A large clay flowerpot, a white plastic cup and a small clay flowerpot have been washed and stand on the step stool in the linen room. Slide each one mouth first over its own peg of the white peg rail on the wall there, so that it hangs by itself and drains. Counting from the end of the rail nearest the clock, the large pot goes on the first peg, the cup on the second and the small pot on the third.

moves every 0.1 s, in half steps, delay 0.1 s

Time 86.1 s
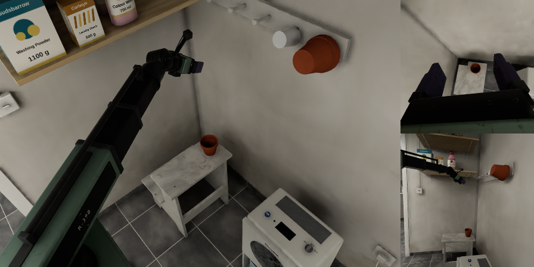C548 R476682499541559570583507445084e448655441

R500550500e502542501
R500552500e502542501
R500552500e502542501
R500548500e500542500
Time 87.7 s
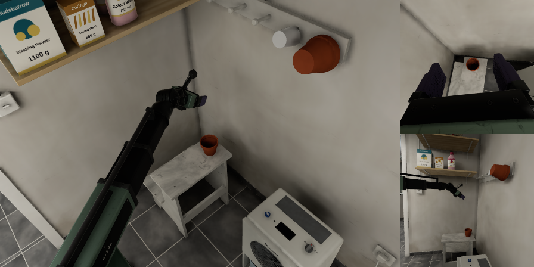C548 R476721499541559570583507445084e448692441

R500550500e500542500
R500546500e500542500
R500542500e499542497
R498534499e499540497
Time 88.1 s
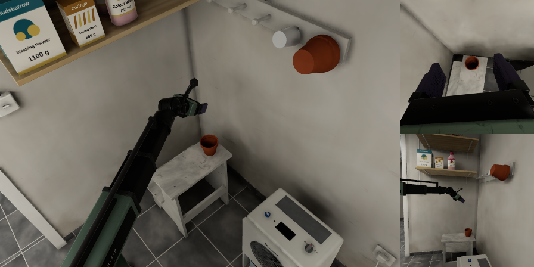C548 R476731499542558570583507445084e448702441

R498526499e499528497
R500516500e500518500
R500508500e502508501
hold
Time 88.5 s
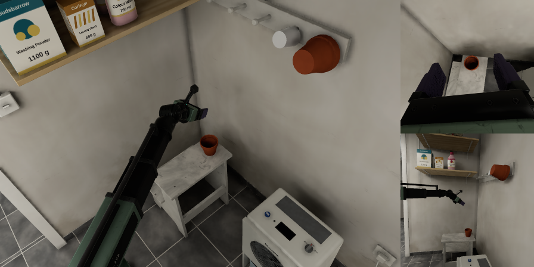C548 R476737499542557571583507445084e448709441

R500500500
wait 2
R500502500
R500506500e501508498
R500514500e501516498
R500522500e500522500
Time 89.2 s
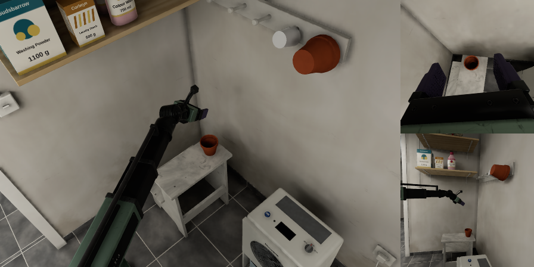C548 R476738499542557571583507445084e448711441

R500528500e500528500
R500536500e500536500
R500542500e500540500
R500548500e502542501
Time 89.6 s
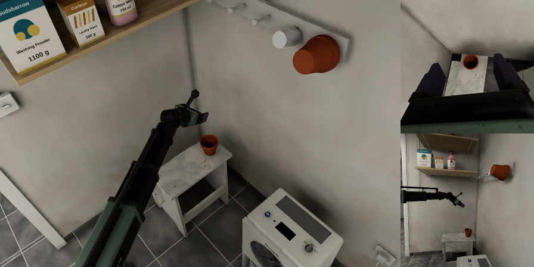C548 R476745499542557570583507445084e448718441

R500552500e503542503
R500556500e503542503
R500554500e501542503
R500548500e500542500
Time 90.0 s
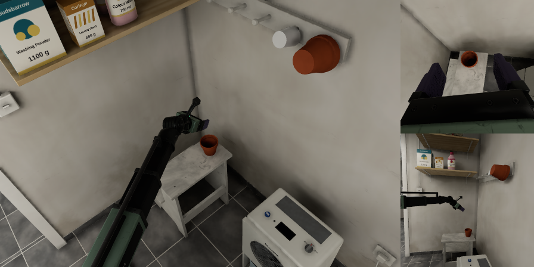C548 R476756499541559570583507445084e448728441

R500550500e500542500
R500550500e502542501
R500550500e500542500
R500548500e500542500
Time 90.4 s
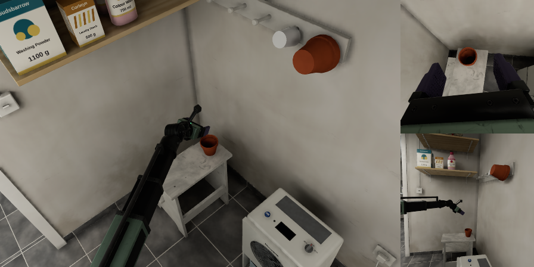C548 R476764499541559570583507445084e448736441

R500550500e500542500
R500550500e502542501
R500550500e502542501
R500550500e502542501
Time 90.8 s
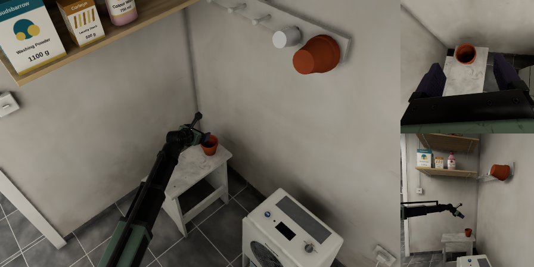C548 R476774499541559570583507445084e448746441

R500550500e502542501
R500552500e502542501
R500552500e502542501
R500552500e500542500
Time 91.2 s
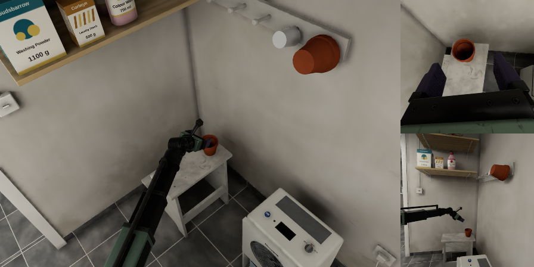C548 R476784499541559570583507445084e448756441

R500550500e500542500
R500550500e500542500
R500550500e500542500
R500552500e500542500
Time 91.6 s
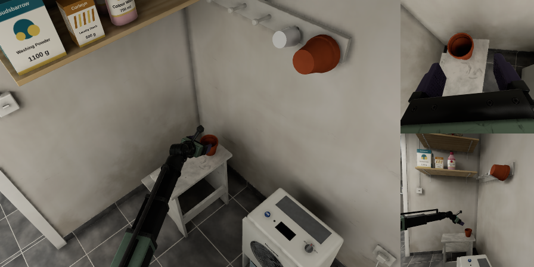C548 R476796499541559570583507445084e448768441

R500548500e500542500
R500548500e500542500
R500548500e500542500
R500550500e500542500
